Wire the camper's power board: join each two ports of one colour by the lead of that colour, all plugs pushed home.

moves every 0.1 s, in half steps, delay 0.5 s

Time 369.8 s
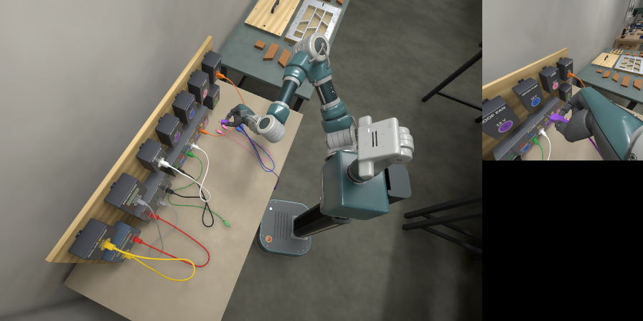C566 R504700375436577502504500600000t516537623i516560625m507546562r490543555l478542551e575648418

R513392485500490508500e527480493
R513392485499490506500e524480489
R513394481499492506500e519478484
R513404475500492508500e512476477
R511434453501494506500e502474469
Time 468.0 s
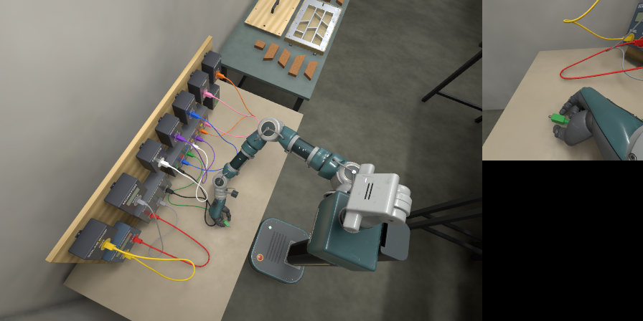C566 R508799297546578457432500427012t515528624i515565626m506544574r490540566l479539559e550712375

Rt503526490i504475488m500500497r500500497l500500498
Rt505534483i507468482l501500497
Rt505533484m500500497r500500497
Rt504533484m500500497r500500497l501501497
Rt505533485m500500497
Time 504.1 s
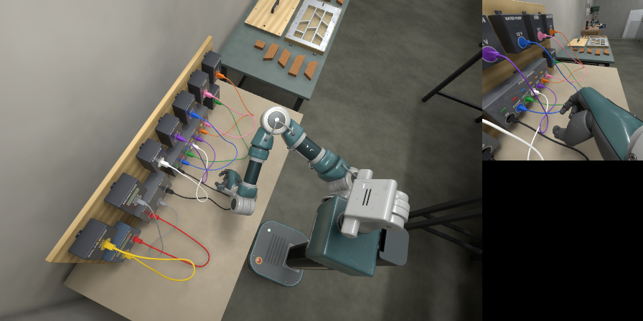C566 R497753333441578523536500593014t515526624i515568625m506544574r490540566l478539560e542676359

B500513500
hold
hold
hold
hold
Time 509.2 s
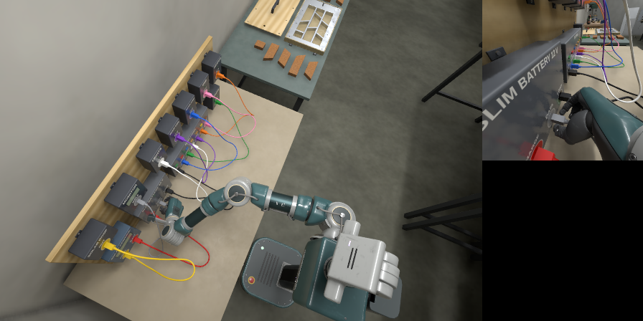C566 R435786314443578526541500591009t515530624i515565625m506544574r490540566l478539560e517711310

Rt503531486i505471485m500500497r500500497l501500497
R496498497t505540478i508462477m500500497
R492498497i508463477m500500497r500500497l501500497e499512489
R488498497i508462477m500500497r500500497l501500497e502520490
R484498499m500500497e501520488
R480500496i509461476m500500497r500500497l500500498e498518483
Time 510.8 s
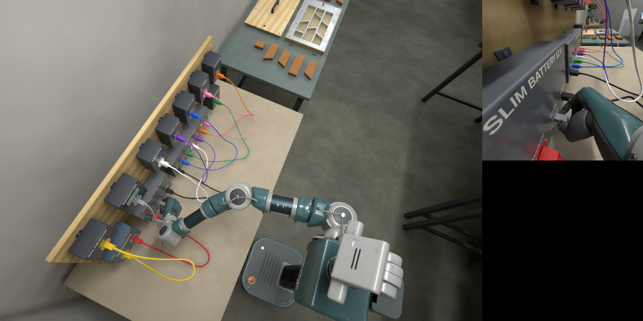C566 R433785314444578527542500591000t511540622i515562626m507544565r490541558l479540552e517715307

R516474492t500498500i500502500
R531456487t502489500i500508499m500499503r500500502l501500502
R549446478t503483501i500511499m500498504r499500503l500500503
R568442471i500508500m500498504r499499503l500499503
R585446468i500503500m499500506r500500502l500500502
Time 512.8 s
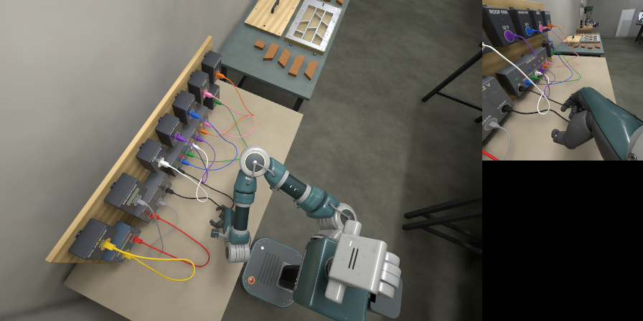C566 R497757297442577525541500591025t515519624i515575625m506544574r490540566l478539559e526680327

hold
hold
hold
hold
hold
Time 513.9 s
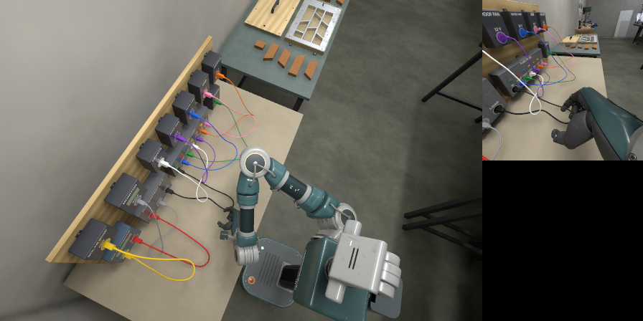C566 R503756295443578526541500591025t515519624i515575625m506544574r490540566l478539559e526678325

done
